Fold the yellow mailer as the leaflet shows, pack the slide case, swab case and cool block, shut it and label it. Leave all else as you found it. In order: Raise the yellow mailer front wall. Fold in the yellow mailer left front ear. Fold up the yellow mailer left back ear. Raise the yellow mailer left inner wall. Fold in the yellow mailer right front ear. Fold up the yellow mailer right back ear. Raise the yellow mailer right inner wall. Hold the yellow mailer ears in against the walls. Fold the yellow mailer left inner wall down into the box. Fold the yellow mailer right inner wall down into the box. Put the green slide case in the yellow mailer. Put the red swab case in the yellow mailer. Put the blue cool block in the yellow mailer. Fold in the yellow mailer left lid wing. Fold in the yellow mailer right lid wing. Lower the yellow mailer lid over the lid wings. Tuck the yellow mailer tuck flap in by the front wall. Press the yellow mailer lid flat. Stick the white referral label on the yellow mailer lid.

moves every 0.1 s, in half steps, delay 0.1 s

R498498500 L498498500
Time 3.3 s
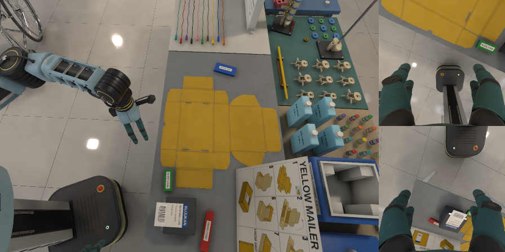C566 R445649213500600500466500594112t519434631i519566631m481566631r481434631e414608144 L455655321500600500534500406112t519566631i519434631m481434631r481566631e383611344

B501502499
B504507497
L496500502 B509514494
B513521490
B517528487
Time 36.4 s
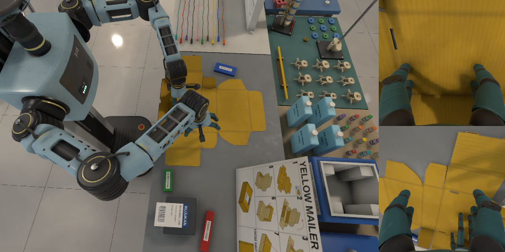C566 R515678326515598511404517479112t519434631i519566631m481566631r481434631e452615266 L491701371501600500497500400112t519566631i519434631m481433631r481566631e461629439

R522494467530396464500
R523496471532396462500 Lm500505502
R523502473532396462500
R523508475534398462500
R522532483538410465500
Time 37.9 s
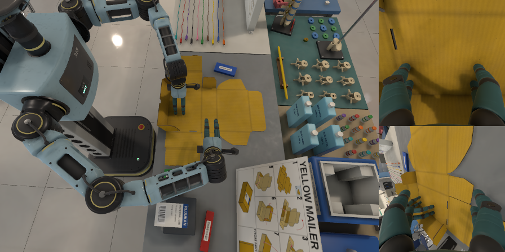C566 R523684318503571571498571429112t519434631i519566631m481567631r481434631e448637260 L491701371501600500497500400112t519566631i519434631m481434631r481566631e461629439

R502534518500500500500
R501524524 Lm500506502
R500514532
R499504530 Li500504501
R501498522
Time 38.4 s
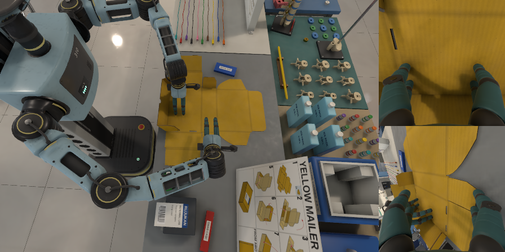C566 R524689323502571571498571429112t519434631i519566631m481567631r481434631e450638263 L491701371501600500497500400112t519566631i519434631m481434631r481566631e461629440

R500492516m500498501
R499486512
R499476510 Lt500498500
R499468510i500494502m500494502
R500464514i500493503m500493503 Lm500507502
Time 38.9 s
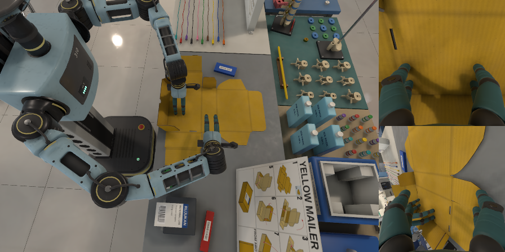C566 R524687324502571570498570429112t519434631i519570629m481570629r481434631e450637263 L491701371501600500497500400112t519566631i519434631m481433631r481566631e461629440

R500460520m500492503 Li500505502
R499458526i500492503m500491503
R500458532i500491504m500490504 Lt500499501m500507503r500497500
R498466516i500490504
R498476482m500489504
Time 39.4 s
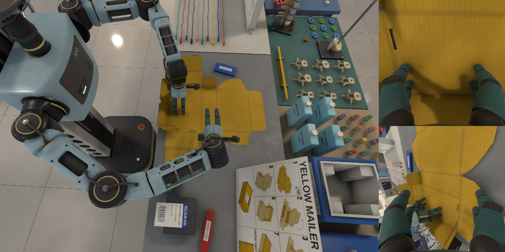C566 R524678328503572570498570428112t519434631i519569630m481569630r481434631e451634263 L491701371501600500497500400112t519566631i519433631m481433631r481566631e461629440

R496506452506500499500i500491503
R497544438508500499500i500499500m500499500
R496566448512500501500i500504499m500504499 Lr500496502
R497562472514500500500i500505498m500506498
R500544498514500500500i500504498
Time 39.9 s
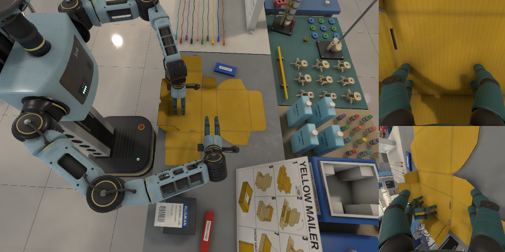C566 R524684319502568573498573432112t519434631i519563632m481563632r481434631e449636261 L491701371501600500497500400112t519566631i519434631m481434631r481566630e461629439

R500522518508500499500 Lt500498501m500507503
R501502524 Lr500496502
R501482522i500501500 Li500505502
R501460526
R501444540
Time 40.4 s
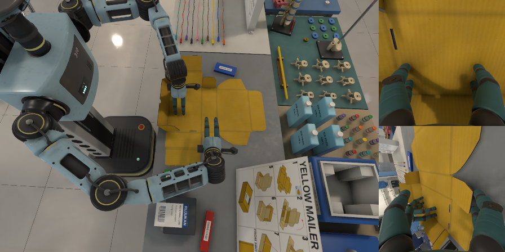C566 R524686322503564577498577436112t519434631i519567631m481566631r481434631e449640262 L491701371501600500497500400112t519566631i519434631m481434631r481566631e461629439

R501440562498500500500e518468514
R502450584492500501500 Lm500508502
R503470596484500500500i500498501 Lt500498500
R504492604478500501500m500498501
R504516602474500501500
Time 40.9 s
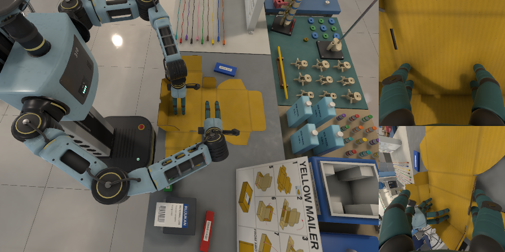C566 R524677334502568574498574432112t519434631i519567631m481567631r481434631e452634265 L491701371501600500497500400112t519566631i519434631m481434631r481566631e461629439

R503536596472500501500 Lr500496502
R501554582474500501500
R501564564480502498500i500499500
R501558542486502500500 Lt500498501
R499538522
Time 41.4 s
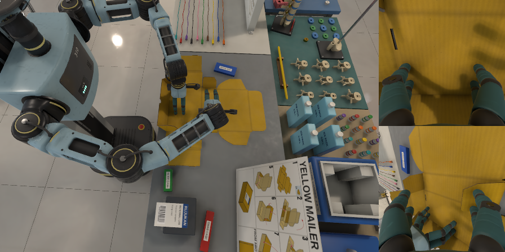C566 R525686354502581559497559419112t519434631i519566631m481565631r481434631e459632279 L491701371501600500497500400112t519566631i519434631m481434631r481567631e461629439

R497498494502500500500 Lm500507503
R497450460512500499500i500501500
R491426423518500498500
R483430391520500498500m500501500 Lr500495502
R475452370518500500500 Lt500497502
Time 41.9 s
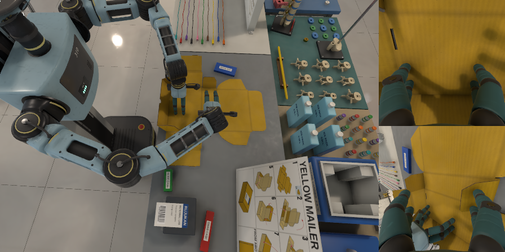C566 R524683350502579561497561421112t519434631i519566631m481565632r481434631e458632276 L491701371501600500497500400112t519566631i519434631m481434631r481567631e461629439

R470472361516498500500e439504408
R456488362514498500500e429502410
R438500368510498501500 Li500504502
R419508378
R406514388
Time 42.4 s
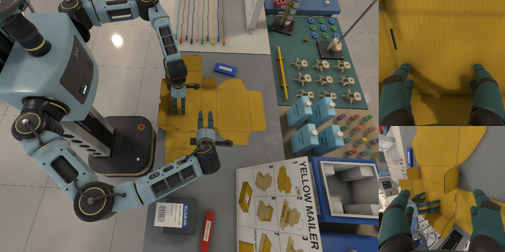C566 R516676320503571570498570429112t519434631i519566631m481566631r481434631e445632255 L491701371501600500497500400112t519566632i519434631m481434631r481566631e461629440

R399524397 Lt500498500r500495501
R397538407
R413538428
R445526458 Lr500496501
hold
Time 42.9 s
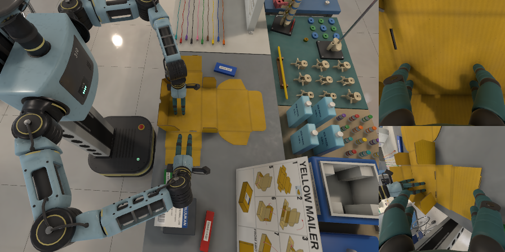C566 R498682301503571571498571429112t519434631i519566631m481566631r481434631e424632240 L491701371501600500497500400112t519566631i519433631m481434631r481566631e461629439

hold
Lr500496502
R500500500500500500500 Li500506501
R500504502
R499520506 Lt500499501
R499536512
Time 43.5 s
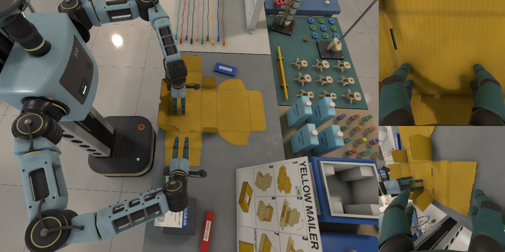C566 R495684299503571571498571429112t519434631i519566631m481566631r481434631e421632239 L491701371501600500497500400112t519566631i519434631m481434631r481566631e461629439

R500538516
R500530520
R501518526
R500508532 Li500504502
R501500528
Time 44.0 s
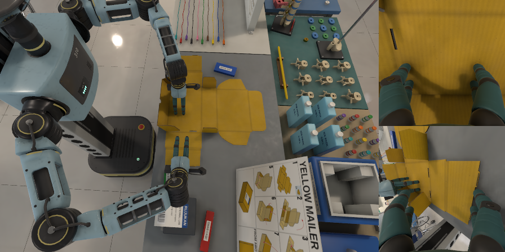C566 R495690302502571571498571429112t519434631i519566631m481566632r481434631e422634240 L491701371501600500497500400112t519566631i519435631m481434631r481566631e461629440

R500496520m500500499 Lm500508502
R500490514m500498500
R499482508i500499500m500497500
R499470508m500497501
R499462510i500496501m500496502 Lt500498500
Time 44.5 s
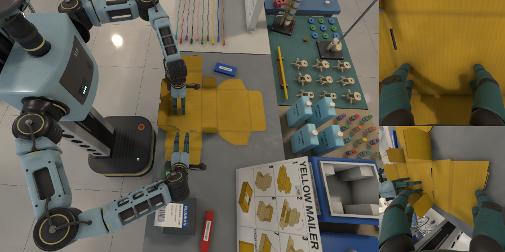C566 R495688305503571570498570429112t519434631i519569630m481569630r481434631e423634240 L491701371501600500497500400112t519566631i519434631m481434631r481566631e461629440

R500456516m500495502 Lm500508503
R501454524i500495502 Lr500496502
R500454532i500494502m500493503
R501456540i500493503m500492503e513486505 Li500505502
R499460546i500491504m500490504
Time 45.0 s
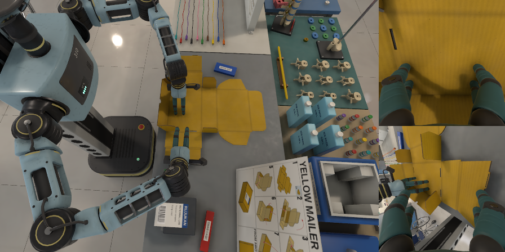C566 R495679308503572570498570428112t519434631i519571629m481571629r481434631e423632240 L491701371501600500497500400112t519566631i519434631m481434631r481566631e461629440

R499464544i500490504
R499466512i500490504m500489505
R497474476i500491503m500489504
R498504446506500499500i500499500m500498501 Lr500496501
R497542436508500501500i500504499m500504498 Lt499499501m500508503
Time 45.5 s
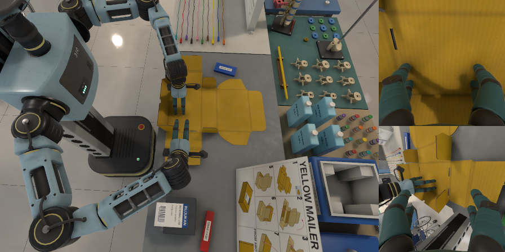C566 R495672310503571570498570429111t519434631i519561633m481560633r481434631e425630241 L491701371501600500497500400112t519566631i519434631m481434631r481566631e461629440

R497570438510500501500m500506498 Li500504502
R498578444510500499500i500504499
R498568464510500499500
R498554486508500499500 Lt500499501
R499532510506500499500
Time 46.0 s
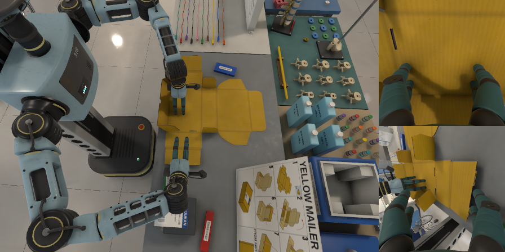C566 R495685299503566575498575434112t519434631i519566631m481566631r481434631e421633239 L491701371501600500497500400112t518566631i519434631m481434631r481566631e461629439

R501514522 Lm500508504
R501490522
R500468520
R501450530502500500500 Lt500498500m500508503
R501440544504500500500
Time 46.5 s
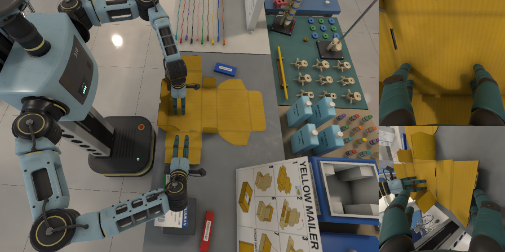C566 R495685302503564577498577436112t519434631i519567631m481567631r481434631e421634240 L491701371501600500497501400112t518566632i519434632m481434632r481566631e461629439

R501428560508500501500i500499500 Lm500508502
R502420570510500501500e519482506 Lt501499500i500504501
R501420580512500501500
R502424588512500499500i500498500
R504436600514500498500m500498501
